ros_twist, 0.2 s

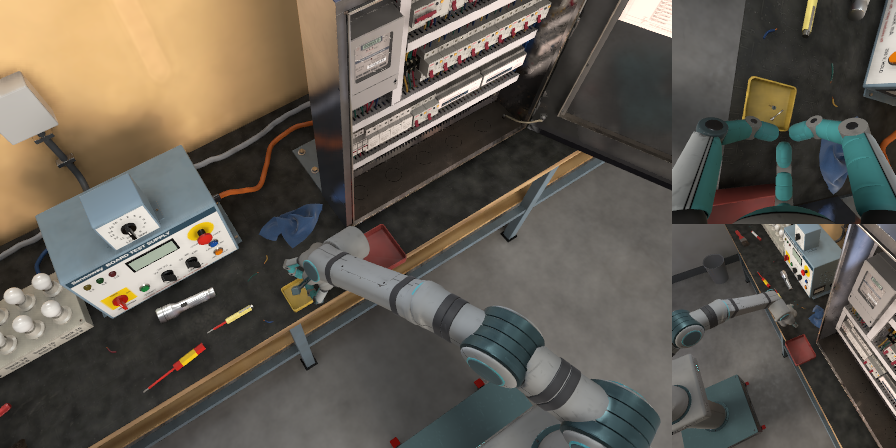R 723 238 796, 31 31 -90, 93 -30 22, 17, tips 0 -19 161, 16 9 161, -16 9 162. Camera 231 382 2040, 42 -21 -88, -53 -85 -4

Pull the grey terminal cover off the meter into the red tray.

twist: {linear: {x: -0.032, y: -0.031, z: 0.099}, angular: {x: 0.00, y: 0.00, z: 0.00}}
gripper: {position: 0.018}
thumb: {thumb_x: 0.000, thumb_y: 0.000, thumb_z: 0.000}
index: {index_x: 0.000, index_y: 0.000, index_z: 0.000}
middle: {middle_x: 0.000, middle_y: 0.000, middle_z: 0.000}
